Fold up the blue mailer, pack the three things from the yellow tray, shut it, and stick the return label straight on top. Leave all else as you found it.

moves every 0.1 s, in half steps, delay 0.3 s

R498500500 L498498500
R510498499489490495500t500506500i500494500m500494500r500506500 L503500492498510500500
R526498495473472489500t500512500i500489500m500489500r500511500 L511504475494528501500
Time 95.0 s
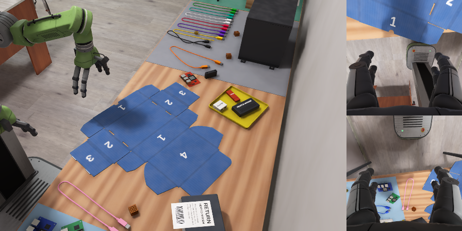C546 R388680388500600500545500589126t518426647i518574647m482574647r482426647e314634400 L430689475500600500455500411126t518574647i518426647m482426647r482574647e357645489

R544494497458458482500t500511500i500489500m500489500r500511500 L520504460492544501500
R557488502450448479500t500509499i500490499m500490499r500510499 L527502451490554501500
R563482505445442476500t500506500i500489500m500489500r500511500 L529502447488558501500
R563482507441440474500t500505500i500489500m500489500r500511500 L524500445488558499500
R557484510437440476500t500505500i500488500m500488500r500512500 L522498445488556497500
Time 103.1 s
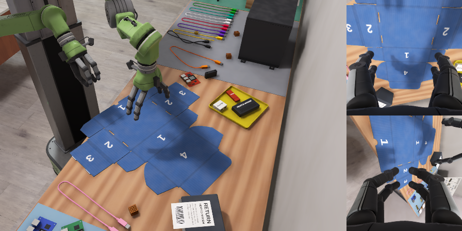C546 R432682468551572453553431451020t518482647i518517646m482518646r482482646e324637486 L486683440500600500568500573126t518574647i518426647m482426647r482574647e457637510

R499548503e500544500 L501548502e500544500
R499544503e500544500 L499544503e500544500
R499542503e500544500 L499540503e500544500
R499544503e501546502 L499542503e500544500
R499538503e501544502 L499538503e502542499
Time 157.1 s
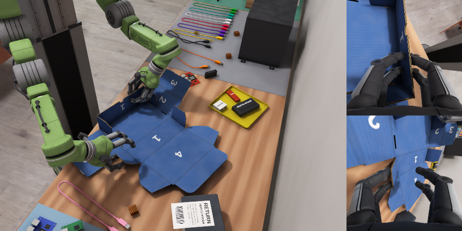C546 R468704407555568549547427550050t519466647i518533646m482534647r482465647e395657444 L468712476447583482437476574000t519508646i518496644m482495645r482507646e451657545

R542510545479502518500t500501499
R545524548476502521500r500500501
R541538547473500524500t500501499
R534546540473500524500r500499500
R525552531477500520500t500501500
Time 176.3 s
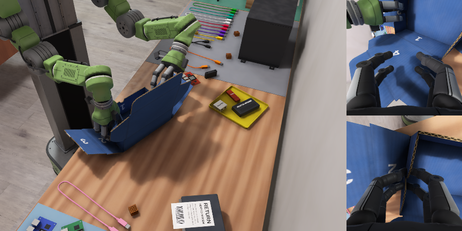C546 R451712429502600499557499582000t519502641i518514644m482506641r482493641e389664475 L499680450466562429545577545050t519533647i518467647m482467647r482533646e463665540

L469488588507512507500
L480488596508514509500e486496534
L513494595508514509500e510490521
L545502588507512507500
L563508584506510506500
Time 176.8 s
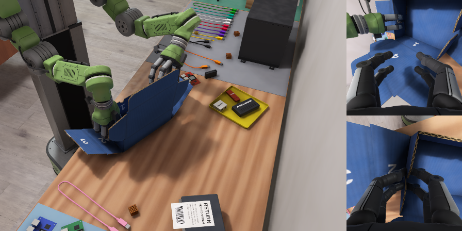C546 R451712429502600499557499582000t519502641i518514644m482506641r482493641e389664475 L495678461462563432545577545050t519533647i518467647m482467647r482533646e460665545

L568512582507508504500
L566526578504506504500
L563542572503506503500
L558558567500504503500
L551566560
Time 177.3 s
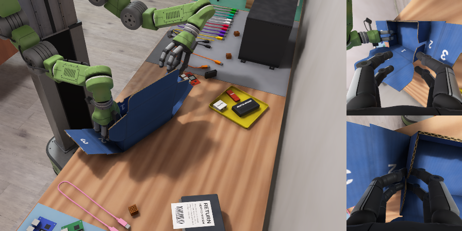C546 R451712429502600499557499582000t519502641i518514644m482506641r482493641e389664475 L505679484452563439545577545050t519533647i518467647m482467647r482533646e467659550

L547568555500500503500
L539560548
L523536528
L506514508
hold
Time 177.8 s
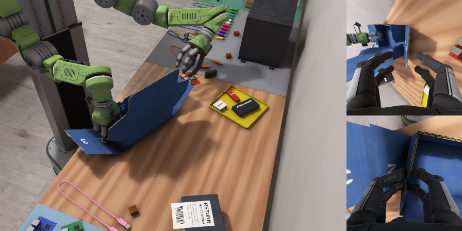C546 R451712429502600499557499582000t519502641i518514644m482506641r482493641e389664475 L521693502448561441543579543050t519533647i518467647m482467647r482533646e478657554

L497498497
hold
hold
hold
L500498497
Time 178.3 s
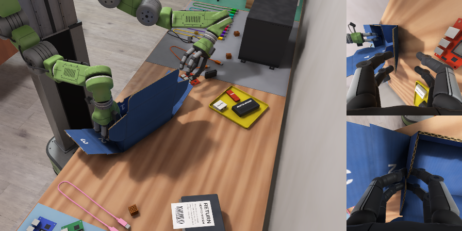C546 R451712429502600499557499582000t519502641i518514644m482506641r482493641e389664475 L524698506448561441543579544050t519533647i518467647m482467647r482533646e480658555

hold
hold
hold
L510514487
L521528476e528504489
L528536472
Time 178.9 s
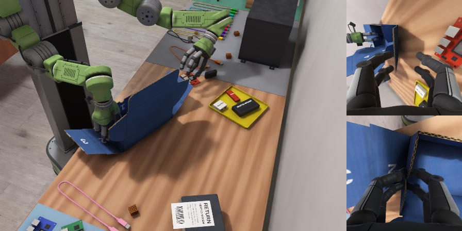C546 R451712429502600499557499582000t519502641i518514644m482506641r482493641e389664475 L524698505448562441543579544050t519533647i518467647m482467647r482533646e481658555

L523536472499500499500
L494534463500500497500
L465526456
L446498455497500503500
L441468460491500508500
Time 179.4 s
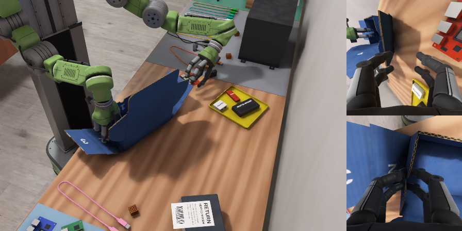C546 R451712429502600499557500582000t519502641i518514644m482506641r482493641e389664475 L529707498447561441544579543050t519533647i518467647m482467647r482533646e486660551

L435454463491500508500
L429452463494500506500
L427454460499500501500i500499500
L425460456503502497500
L427472452507502493500
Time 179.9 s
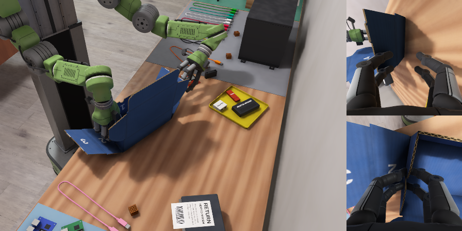C546 R451712429502600499557499582000t519502641i518514644m482506641r482493641e389664475 L515701489445557438540582540049t519533647i518468647m482467647r482533646e477663550

L434486450511500489500
L444506452516498484500
L453522459516498482500
L468538470513500484500
L480544480510500490500i500499500
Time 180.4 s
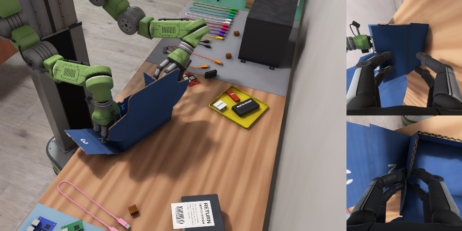C546 R451712429502600499557499582000t519502641i518514644m482506641r482493641e389664475 L496694477450564442546576545049t519533647i518468647m482467647r482533646e462666549

Re499504501 L490530490506500494500e493518499
Li500502500
Li500503500
Li500504500
L499502499
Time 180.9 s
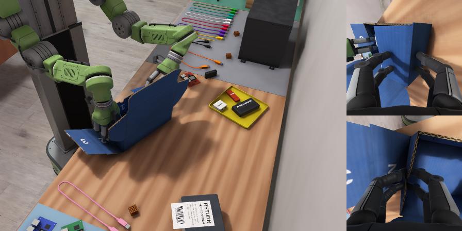C546 R451712429502600499557499582000t519502641i518514644m482506641r482493641e389664475 L490702471457574448553567552053t519533647i518464647m482467647r482533646e456670548

L499504499501500499500t500497500m500503500r500497500
L496506496509500492500t500495500i500505500m500505500r500495500
L493512493514500483500t500495500m500505500
L494518494517498480500t500501500i500505500m500505500r500495500
L494524497517498480500t500499500i500501500m500502500r500499500
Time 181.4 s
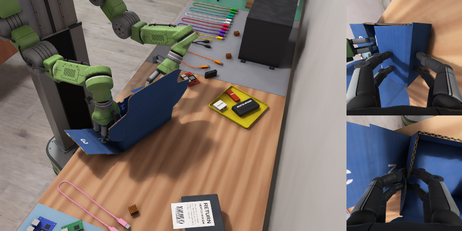C546 R451712429502600499557499582000t519502641i518514644m482506641r482493641e389663475 L490703471458576450554565553051t519531647i518465647m482468647r482531646e456670547

L497526497514500486500t500493498i500509498m500510498r500492498
L499528499510500490500
L501528501506500494500
L500528503504500496500t500498500i500506499m500508498r500497500
L503526503
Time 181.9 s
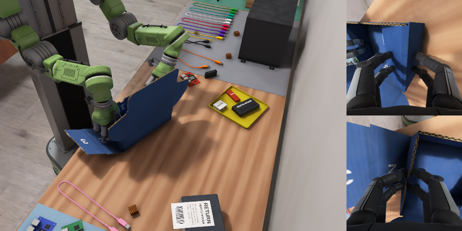C546 R451712429502600500557499582000t519502641i518514644m482506642r482494641e390663475 L490708471470587460562549561040t519526646i518469646m482472646r482524645e454671546

L503524503t500499500m500507499r500498500
L504522504t500497499i500505499r500496499
L504520507t500497499i500507499m500509498r500495499
L506518508506500503500t500496499i500508498m500511497r500495498
L506516508507502504500t500497499i500510498m500513497r500495498
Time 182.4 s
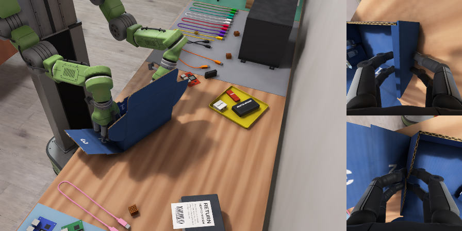C546 R451712429502600500557499582000t519502641i518514644m482506642r482494641e390663475 L491712471472588461563548561035t519524645i518472645m482473645r482521645e453672547

L504518507t500497499i500511498m500514497r500495498
L504518507t500497499i500513497m500516496r500494498
L504518507t500497499i500514497m500517496r500494499
L503518506504500501500t500496499i500516496m500519495r500493498
Lt500496499i500517496m500520495r500492498
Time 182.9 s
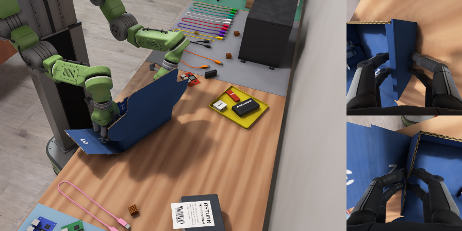C546 R451712429502600500557499582000t519502641i518514644m482506642r482494642e390663475 L491713472470588462563548561031t519519644i518472645m482472645r482517643e454672546

Lt500496498i500518495m500521494r500491497
Lt500495498i500519495m500522494r500490497
Lt500495498i500520494m500524493r500489496
Lt500494498i500521494m500525493r500488496
L503518506t500493498i500522493m500526492r500486495
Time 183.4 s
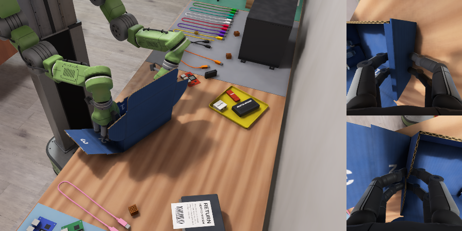C546 R451712429502600500557499582000t519502641i518514644m482506642r482494642e390663475 L492713472470588462563548561028t519517643i518472645m482473645r482515643e455672546

Lt500493497i500523492m500527491r500485494
Lt500492497i500525492m500528491r500484494
Li500526492m500529490r500483493
Lt500491496i500527491m500530489r500482492
Lt500490496i500528490m500531488r500481492
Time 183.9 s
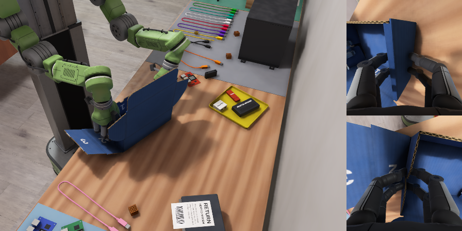C546 R451712429502600500557499582000t519502641i518514644m482506642r482494642e390663475 L492714472470588462563548561026t519515643i518473645m482473645r482515643e455672546

Lt500489495i500529489m500532487r500480491
Li500530489m500533487r500479490
Lt500488494i500531488m500534486r500478489
Lt500487494i500532487m500535485r500477489
Lm500536485r500476488
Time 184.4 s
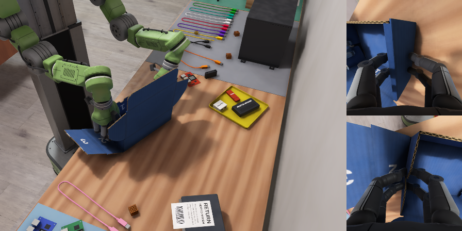C546 R451712429502600500557499582000t519502641i518514644m482506642r482494642e390663475 L492714472470588463563548561025t519515643i518474645m482474645r482515643e455672546

L503514506t500486493i500534485m500537483r500475487
L503510506t500485493i500535485m500538483r500474487
Lt500484492i500535484m500538482r500473485
Li500536483m500539481r500471484
hold
hold
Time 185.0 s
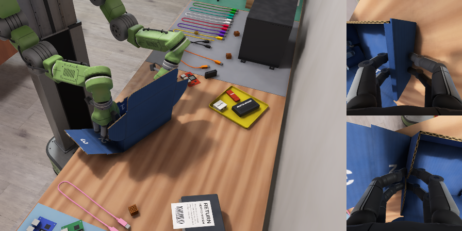C546 R451712429502600500557499582000t519502641i518514644m482506642r482494642e390663475 L492714472470588463563547561024t519515643i518475645m482475645r482515643e455672546

hold
L501516504510500493500
L500522503517500486500
L501522504514500489500
Lm500537483
Li500534485
hold
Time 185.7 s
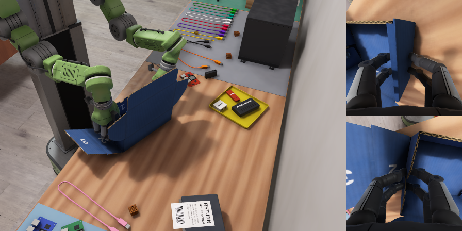C546 R451712429502600500557499582000t519502641i518514644m482506642r482494642e390663475 L492714472477592469566539564022t519515643i518477643m482477643r482515643e454672544

hold
L504516507496498510500
L506508508489500517500
L506502508487500518500
L504498507489500514500m500538482
L503498506493500510500i500535483m500538481
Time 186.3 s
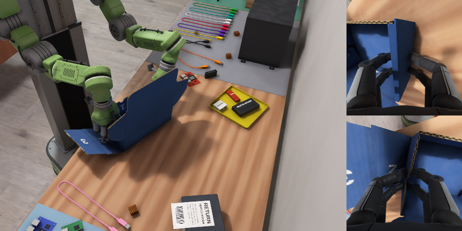C546 R451712429502600500557499582000t519502641i518514644m482506642r482494642e390663475 L492713472473590465564544563022t519515643i518476644m482477644r482515643e454672545

Li500536482m500539480
Li500536481
hold
hold
L497492497500500500500t500492497i500519493m500521492r500484494
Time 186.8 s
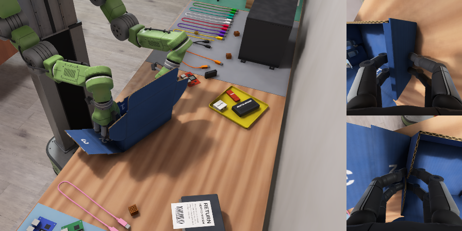C546 R451712429501600500557499582000t519502641i518514644m482506642r482494642e390663475 L492713473467586460561551560022t519514642i518476645m482476645r482515643e455672546

L493490493504498493500t500499500i500501500m500501500r500499500
L490496490511498486500t500500499i500499500m500499500r500501500
L489506489517500483500t500499499r500499499
L489514489520500480500t500497499r500498499
L490520490517500480500
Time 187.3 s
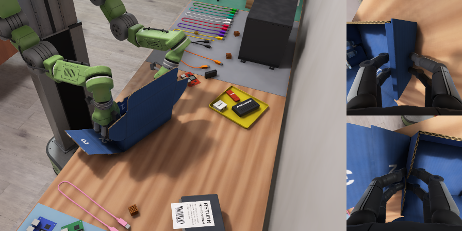C546 R451712429501600500557499582000t519502641i518514644m482506642r482494642e390663475 L491712472472589463563546562026t519518644i518476646m482476646r482517644e453672546

L490518493511500489500t500504503i500503500m500503500r500502503
Lt500500501i500509498m500509498r500497501
Lt500494499i500515497m500514497r500489498
L497506497t500493498i500510498m500509498r500489497
Lt500496499i500503499m500503499r500492498
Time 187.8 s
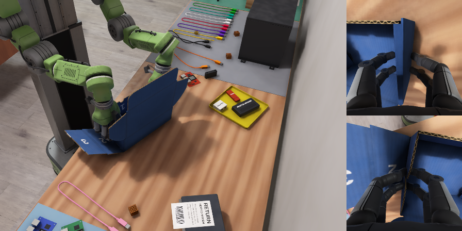C546 R451712429501600500557499582000t519502641i518514644m482506642r482494642e390663475 L491715471485596476569528567031t519520644i518474646m482474646r482520644e452672544

Lt500499500i500499500m500499500r500496499
L496504496499500501500t500497500i500502500m500502500r500494499
L497504497497500503500t500487496i500516495m500516495r500480493
L500506500496500504500t500476489i500531486m500531486r500466483
L500504500493500507500t500473486i500535482m500535482r500461478
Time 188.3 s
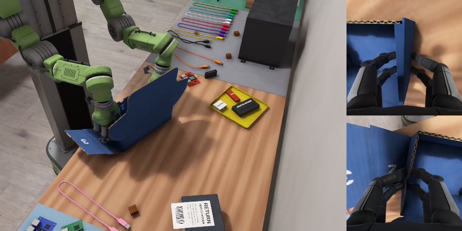C546 R451712429501600500557499582000t519502641i518514644m482506642r482494642e390663475 L491715471485596476569527567028t519521645i518478645m482478645r482521645e452672543

L501500501490500510500r500466479
L503500503489500511500t500479489r500467481
L504500504489500514500
L506500506486500517500i500532482m500533482
L507498507483500517500
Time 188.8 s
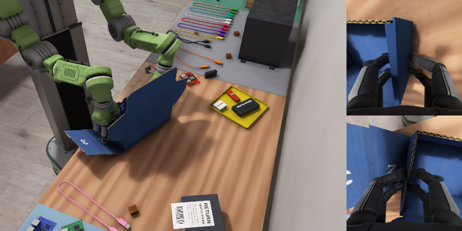C546 R451712429501600500557499582000t518502641i518514644m482506642r482494642e390663475 L491716472482594472567533566015t519514643i518483644m482483644r482514643e452672545

L504496504490502513500t500483491i500534480m500535479r500470483
L503496503499502507500
Li500536479m500537478
hold
hold
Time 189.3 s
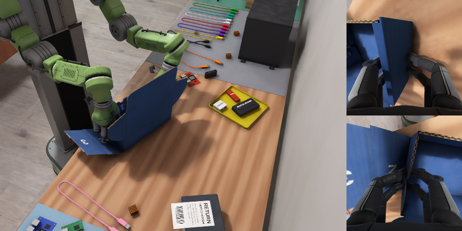C546 R451712429501600500557499582000t518502641i518514644m482506642r482494642e390663475 L492716473471588463563547562015t519512642i518481646m482481646r482513642e453673546

L501496501
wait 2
L501496501493500510500
L501496501486500517500
L503498500482502521500t500484492i500536478m500537477r500471485
L503498500483502520500
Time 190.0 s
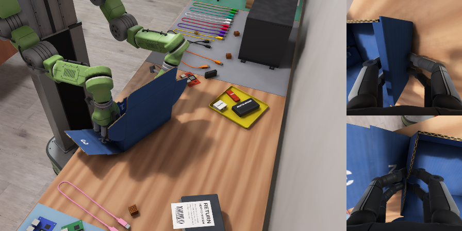C546 R451712429501600500557499582000t518502641i518514644m482506642r482494642e390663475 L492716473471588463563547562015t519512642i518481646m482481646r482513642e454672546

R496518501 L500496500489500514500t500486493i500538476m500539475r500472487
hold
Lm500539475r500473488
hold
hold
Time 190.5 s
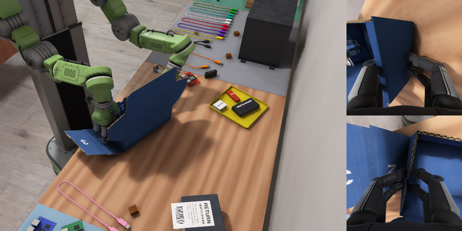C546 R451712429501600500557499582000t518502641i518514644m482506642r482494642e390663475 L492716473462581455558559557015t519511641i518480647m482479647r482512640e455673548

L499492499501502501500t500489495i500535478m500536478r500477491
L497488497510502493500t500495499i500527485m500528485r500485497
L494492494517500486500t500499501i500521489m500522488r500491500
L493500493523502483500t500502501i500517491m500518491r500495501
L493506493525502483500t500501500i500511494m500512493r500497501
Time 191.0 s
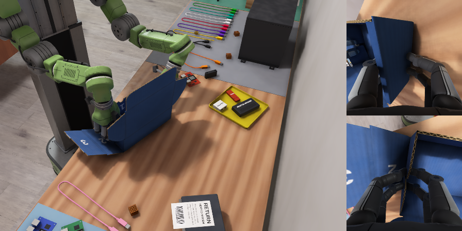C546 R451712429501600500557499582000t518501641i518514644m482506642r482494642e390663475 L492715473464583458560555558015t519511641i518480647m482480647r482512640e455673547

L493510493526502480500t499500500i500506497m500506497r500497500
L493514496527502479500t500497499r500494499
L493518496528502480500t500493498i500508497m500509497r500488497
L494518497518500487500t500491497i500510496m500511496r500485495
L496514499507500496500i500511496
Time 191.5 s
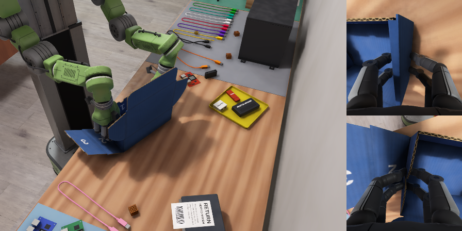C546 R451712429501600500557499582000t518502641i518514644m482506642r482494642e390663475 L491716471482596478568528567019t518518644i518483644m482483644r482517644e454671543

Lt500493497i500509497m500509497
Lt500494498i500507498m500508498r500488496
Lt500491497i500511497m500512496r500484494
L496512501500500503500t500482491i500524489m500524488r500471485
L497514503499500504500t500479489i500528486m500529485r500467482
L500512503496502507500t500479489r500468482
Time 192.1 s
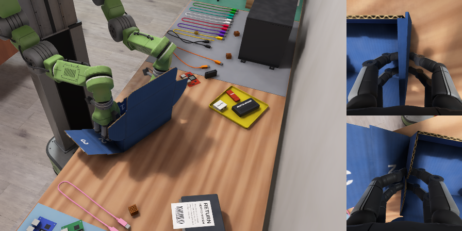C546 R451712429501600500557499582000t518502641i518514644m482506642r482494642e390663475 L491717471490599488570516569016t519516644i518484643m482484643r482516644e453670539

L501510504494502508500t500481490
L501510504494500508500
L503510506494500508500i500527486
hold
hold
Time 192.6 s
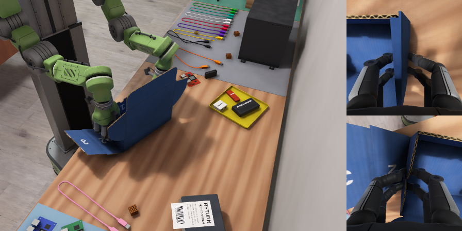C546 R451712429501600500557499582000t518502641i518514644m482506642r482494642e390663475 L492717472486598485570520569010t519512642i518486643m482486642r482512642e453670540

Li500528484m500529484r500472484
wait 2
L499508504507500493500
L497506503513500482500
L497506503517500477500
L496506501518500476500i500527486m500528485r500471483
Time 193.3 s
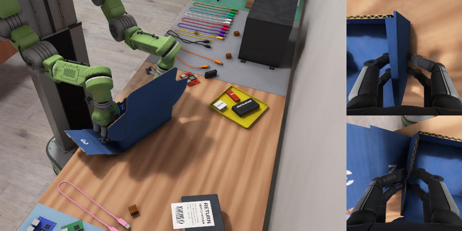C546 R451712429501600500557499582000t518502641i518514644m482506642r482494642e390663475 L492717472484597483569523568010t519511642i518486643m482486643r482511642e453670541

L497506503517500475500
L497506503517500475500i500525488m500526487r500470481
L497506503517500475500
L497504503516502476500t500482490i500523490m500524488r500468480
L499504504510502484500
